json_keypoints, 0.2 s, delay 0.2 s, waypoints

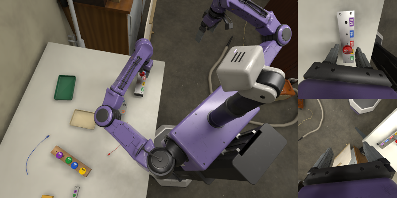R 367 -336 269, 0 0 -100, 0 100 0, 94. L 470 -18 93, 0 0 -100, -90 -43 0, 52. Base. Camera 110 334 949, 24 -30 -92, -66 -75 7
{"right": {"points": [366.9, -336.1, 388.8, 366.9, -393.0, 268.8, 366.9, -279.0, 268.9]}, "left": {"points": [470.2, -18.0, 213.4, 437.8, -33.6, 93.4, 502.7, -2.5, 93.4]}, "base": [0.0, 0.0, 0.000]}

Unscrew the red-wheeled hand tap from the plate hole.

{"right": {"points": [366.8, -336.2, 388.8, 366.8, -393.2, 268.8, 366.9, -279.2, 268.8]}, "left": {"points": [470.1, -18.2, 205.2, 437.5, -32.8, 85.2, 503.2, -3.6, 85.3]}, "base": [-0.1, 0.0, -0.001]}
